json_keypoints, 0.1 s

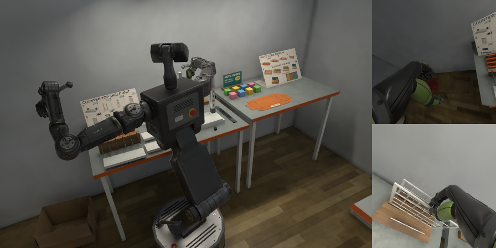R 616 -597 970, 1 -1 -100, 96 -27 1, 0, tips 15 41 125, 23 55 126, 6 55 125, -10 41 57, -21 41 52. L 379 502 1193, 9 2 -100, -96 -26 -9, 56, tips 15 -11 124, 21 -82 125, 4 -83 125, -13 -82 122, -27 -85 109. Base. Camera -942 646 1798, 68 -51 -53, -63 -77 -7
{"right": {"points": [615.3, -595.8, 1090.2, 606.5, -594.5, 970.2, 625.7, -600.0, 970.4], "thumb": [15.1, 40.5, 124.6], "index": [23.1, 55.3, 125.5], "middle": [6.3, 54.9, 125.0], "ring": [-10.0, 41.4, 56.7], "little": [-21.5, 40.5, 51.5]}, "left": {"points": [368.4, 499.8, 1313.0, 342.7, 492.3, 1189.9, 416.0, 512.6, 1197.1], "thumb": [14.8, -10.9, 124.2], "index": [20.8, -82.0, 125.0], "middle": [4.1, -82.7, 125.3], "ring": [-12.7, -82.4, 122.0], "little": [-27.4, -84.6, 109.3]}, "base": [0.0, 0.0, 0.000]}

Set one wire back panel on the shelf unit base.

{"right": {"points": [614.4, -596.0, 1129.7, 605.4, -594.5, 1009.6, 625.3, -600.1, 1009.8], "thumb": [16.2, 52.7, 120.5], "index": [22.6, 50.1, 123.8], "middle": [6.3, 49.6, 123.1], "ring": [-10.4, 42.8, 56.0], "little": [-21.3, 41.0, 51.1]}, "left": {"points": [368.1, 500.0, 1312.9, 342.4, 492.5, 1189.8, 416.0, 512.8, 1197.0], "thumb": [14.9, -10.4, 124.4], "index": [20.8, -82.5, 125.1], "middle": [3.7, -83.2, 125.0], "ring": [-12.7, -81.8, 121.9], "little": [-27.5, -84.8, 108.8]}, "base": [-0.1, -0.1, 0.000]}
